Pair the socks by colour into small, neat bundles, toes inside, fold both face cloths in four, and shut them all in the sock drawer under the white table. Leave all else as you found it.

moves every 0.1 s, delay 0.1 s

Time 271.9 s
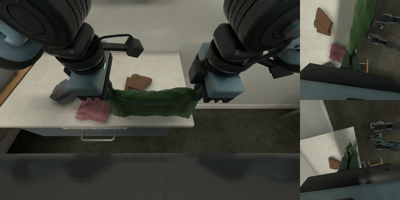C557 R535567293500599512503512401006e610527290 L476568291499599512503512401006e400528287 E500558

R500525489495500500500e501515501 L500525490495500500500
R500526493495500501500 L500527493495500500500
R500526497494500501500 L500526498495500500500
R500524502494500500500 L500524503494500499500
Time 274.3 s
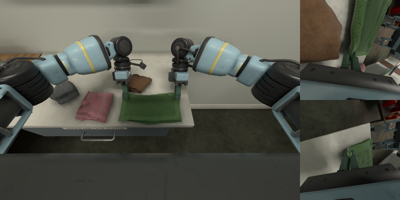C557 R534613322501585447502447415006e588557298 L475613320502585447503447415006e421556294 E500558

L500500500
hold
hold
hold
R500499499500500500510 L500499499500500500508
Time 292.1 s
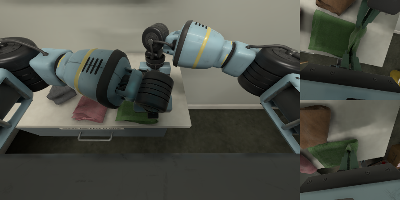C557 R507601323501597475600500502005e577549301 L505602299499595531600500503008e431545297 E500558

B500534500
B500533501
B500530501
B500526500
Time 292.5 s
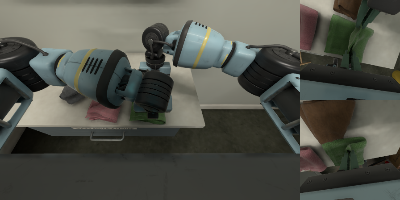C557 R507601323501597475600500502005e577549301 L505602299499595531600500503008e431545297 E500558

B500520500
B499514500
B499507500
hold
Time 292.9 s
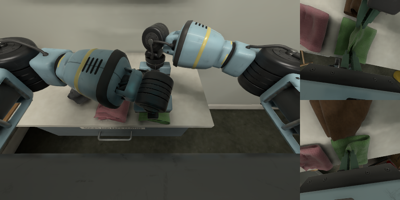C557 R507601323501597475600500502005e576549301 L505602299499595531600500503008e430545297 E500558

hold
L501500500
hold
hold
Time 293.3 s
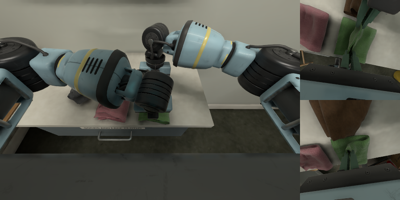C557 R507601323501597475600500502005e575549301 L505602299499595531600500503008e429545297 E500558

hold
hold
R498501500500500498500 L499501500500501499500
R496502500500499497500 L497502500500501497500
R494503500500498494500 L495504500500502494500
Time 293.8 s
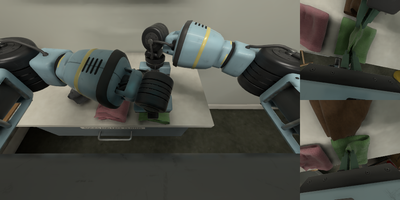C557 R507602323501597475600499502005e574549301 L505602299500595531600499502008e429545297 E500558

R492504500500497492500 L494505500500503491500
R490506501501497489500 L492506500500503490500
R490508501501497488500 L491508500501503489500
R491510500501496487500e466494498 L492509501501504488500
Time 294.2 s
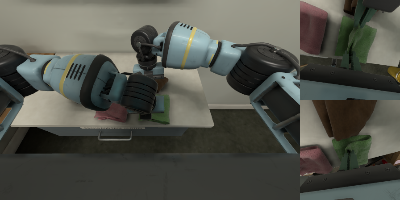C557 R503603323513596476599488506005e565548302 L502604299512594531599488499008e419548295 E500558

R492510500500496487500e465492496 L493510501500504488500
R493510501500497487500e465496494 L494511500500504488500
R494511501500497488500 L495511500500504488500
R495511500500497489500 L495511500500504489500
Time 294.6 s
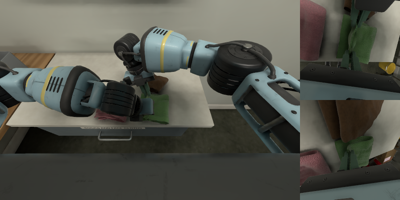C557 R500608323532592478595469510005e550546300 L500608299530590530595470493008e406554289 E500558

R496509500501497491500 L496509500500503490500
R498507500501498493500 L498507500500502493500
R500505500500499495500 L499505500500501496500
R501504500 L500503500500501498500
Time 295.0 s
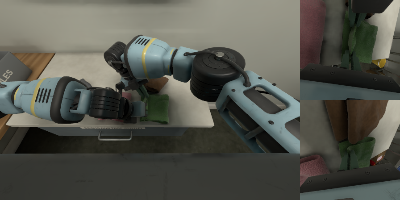C557 R498611323546587480589456513005e538549296 L498612299544585529590457489008e397559282 E500558

hold
L500501500
hold
R501502501500500500510 L500501500500500500507
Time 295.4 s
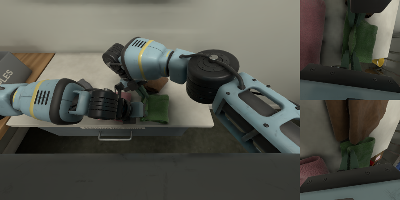C557 R498612323548586480588454514005e537549296 L498612299546584529589455488008e395560281 E500558

R502501501500500500508 L502500500
R504500501500500500510 L503499500500500500512
R505498501 L504498500
R504497501 L503498500
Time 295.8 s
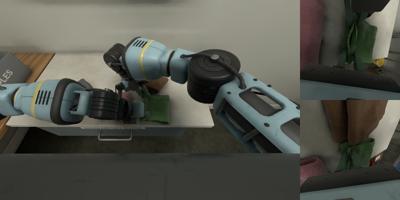C557 R499612323548585480588454514022e537549296 L499612299546584529589455488022e396560281 E500558

R501496500 L501497499e501495502
R498495501 L499495498
R496493502 L497493497
R494492502501500501500 L496492497500500501500
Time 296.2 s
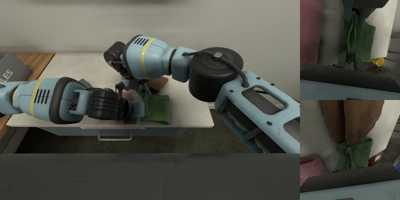C557 R499610324548586480588454514023e538548296 L499611298546584529589456488022e396559282 E500558

R495495502 L498494498
Re500506499
R500500500e500511500
R498495501 L497496498500499500503
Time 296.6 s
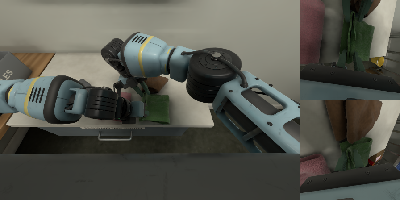C557 R498608324547586480588455513023e537548296 L498609297545584529589456488022e396557282 E500558

R493487503500500502500 L493487495500499501500
R493481504502501505506 L487481495500499504504
R498479503505502508500 L483480498499500507500
R505480502507503510506e536478512 L481480501498500508505
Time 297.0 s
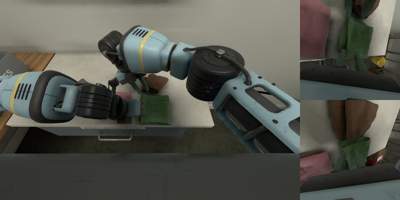C557 R496602325542589482591459512029e537547296 L494603296542586529591460489029e394554282 E500558

R510481500509503511500e543473512 L478481504499499509500
R516481499509504512505e550477510 L475482506499499510506
R523483499509504512500e556484506 L474484508498500510500e491477496
R530485500509503512505 L473486512498500509505e490479493
